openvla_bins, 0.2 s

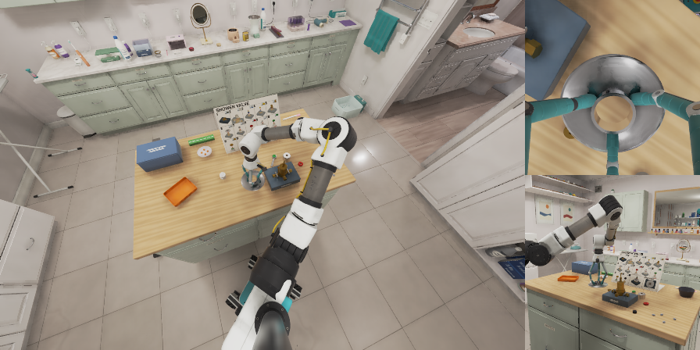R -55 22 1009, 0 53 85, -91 34 -21, 47, tips 0 -29 198, 27 16 199, -26 15 199. Base. Head -59 58. Camera 1838, 0 -52 -85

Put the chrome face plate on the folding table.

126 140 147 129 129 131 48 128 128 128 128 128 128 128 128 128 128 128 128 128 128
